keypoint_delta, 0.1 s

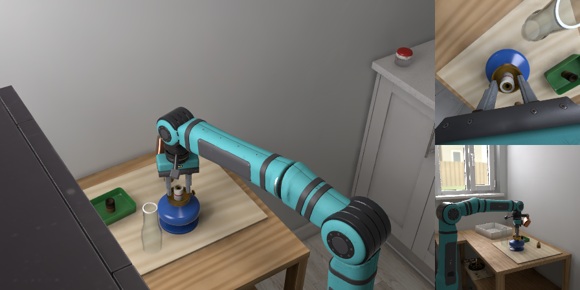R -80 1240 1320, 0 100 0, -98 0 -20, 43. Camera 1374, 2 63 77, 100 -2 0

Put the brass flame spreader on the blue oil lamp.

R500484501
